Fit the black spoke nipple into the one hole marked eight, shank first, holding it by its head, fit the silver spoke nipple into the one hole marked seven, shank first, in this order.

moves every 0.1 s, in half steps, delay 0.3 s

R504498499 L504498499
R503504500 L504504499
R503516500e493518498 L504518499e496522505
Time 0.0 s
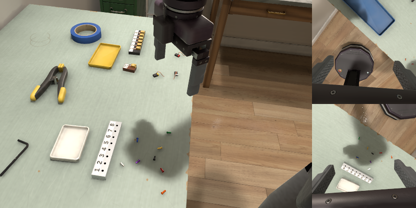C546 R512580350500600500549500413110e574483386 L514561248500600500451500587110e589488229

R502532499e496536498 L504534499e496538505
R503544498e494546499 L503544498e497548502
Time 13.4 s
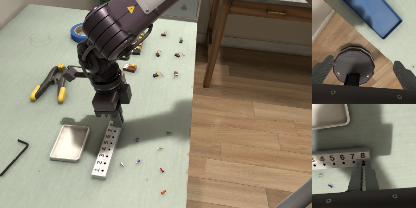C546 R482630358513599498514500599005e538516367 L514581248500600500451500587110e589508229

hold
hold
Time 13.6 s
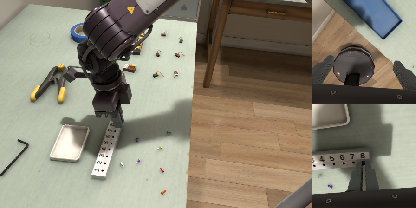C546 R482630358513599498514500599005e538516367 L514581248500600500451500587110e589508229

R503500500
hold
R504500499
R503500498
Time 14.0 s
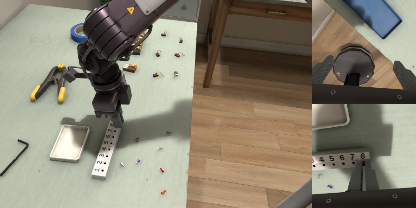C546 R482630358513599498514500599005e538516367 L514581248500600500451500587110e589508229

R502500499
R503500500
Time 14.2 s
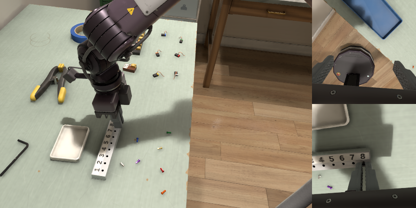C546 R482630358513599498514500599005e538516367 L514581248500600500451500587110e589508229

hold
hold
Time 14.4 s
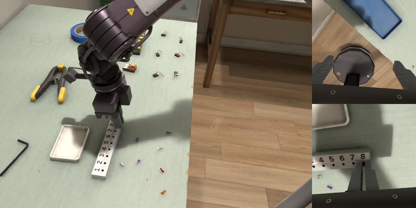C546 R482631358513599498514500599005e538516367 L514581248500600500451500587110e589508229

hold
R502496499500500500510
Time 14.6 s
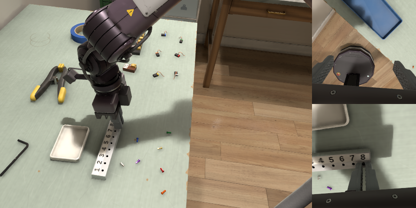C546 R482631358513599499514500599005e538516367 L514581248500600500451500587110e589508229

R502496499500500500504
hold
R504498499
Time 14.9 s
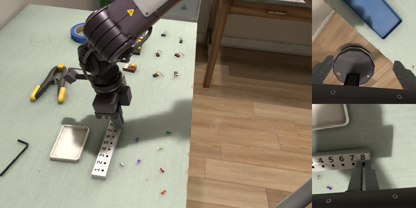C546 R482631358513599498514500599005e538516367 L514581248500600500451500587110e589508229

hold
hold
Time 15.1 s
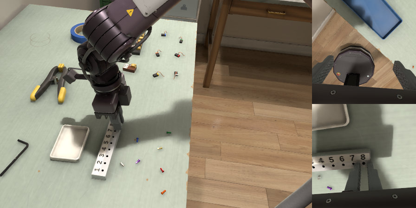C546 R481631358513599498514500599015e538516367 L514581248500600500451500587110e589508229

hold
hold
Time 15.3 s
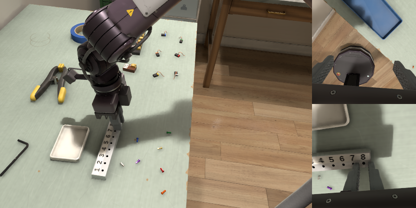C546 R482631358513599498514500599014e538516367 L514581248500600500451500587110e589508229

hold
R503488500
R503480498500496500505
R505476494501472502500
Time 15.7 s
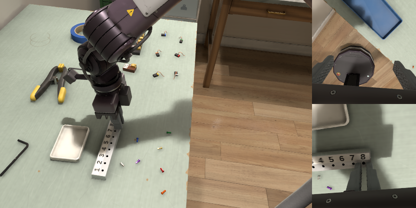C546 R482631358513599498514500599009e538516367 L514581248500600500451500587110e589508229

R508474487500444503500
R506474478498422504500e503480480
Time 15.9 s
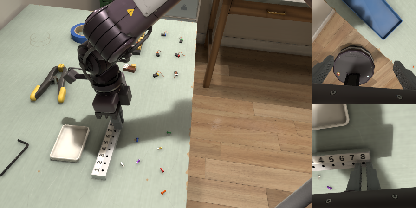C546 R482630358513599498514500599009e538516367 L514581248500600500451500587110e589508229

R507482472499408506500e504496499
R508488467499402506497e502502506
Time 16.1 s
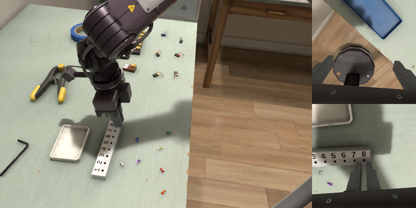C546 R482628357513599500505499600010e539514366 L514581248500600500451500587110e589508229

R507492462498402504500e500500500
R506494458495400504500e496500495
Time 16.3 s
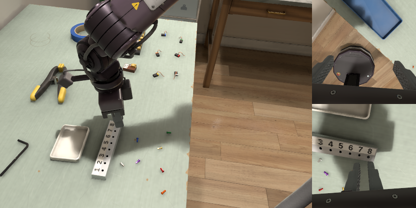C546 R482625355511599503476500597014e540511364 L514581248500600500451500587110e590508229

R507500455494400502500e496504498
R505504456496400501500e493510500
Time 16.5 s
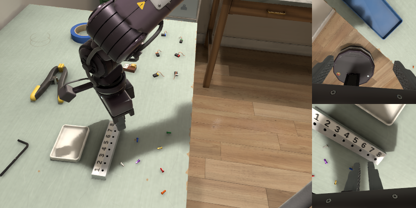C546 R483624352507600506442499582014e541511365 L514581248500600500451500587110e590508229

R503508458496400501500e491508494
R503510460494402499500e488510494
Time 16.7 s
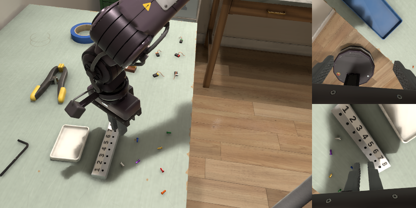C546 R483624347504600507416500554011e541510365 L514581248500600500451500587110e589508229

R504512465494404499500e488506487
R504512475496412498500e489500478
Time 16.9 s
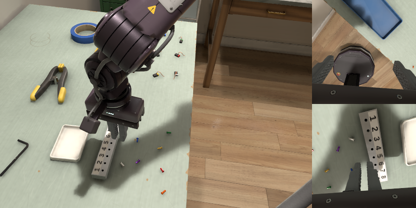C546 R483624342501600506402500519011e541511365 L514581248500600500451500587110e589508229

R503510480496424498500
R502508489497442500500
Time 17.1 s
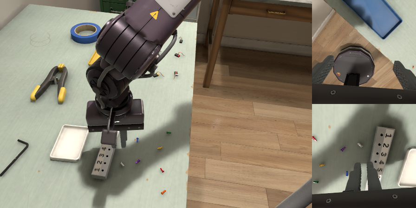C546 R483626338499600504402500481011e540511365 L514581248500600500451500587110e589508229

R501506494497460500500
R503504498499476498500
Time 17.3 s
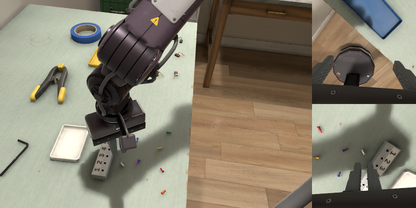C546 R484627335499600502414500449011e539511363 L514581248500600500451500587110e589508229

R503500500500488500500
R502498499500494500500
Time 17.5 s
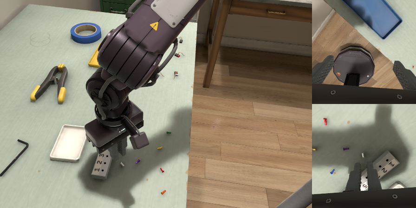C546 R483629333499600501428500430011e539510361 L514581248500600500451500587110e589508229

hold
hold
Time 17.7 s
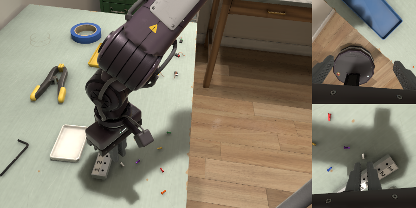C546 R483629333500600500436500424011e538510360 L514581248500600500451500587110e589508229

hold
hold
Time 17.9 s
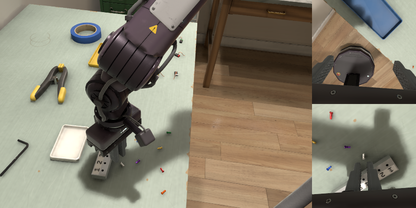C546 R483629333500600500437500422011e538510359 L514581248500600500451500587110e589508229

R504500499500502500500
R504502499
R503506500501502502500
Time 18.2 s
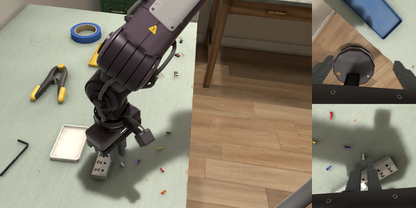C546 R483629333500600500438500422011e538510359 L514581248500600500451500587110e589508229

R503508500
R504512499500502500500
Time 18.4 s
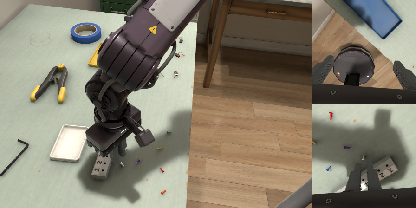C546 R483630333500600500437500422011e538510359 L514581248500600500451500587110e589508229

R504518499
R503516500
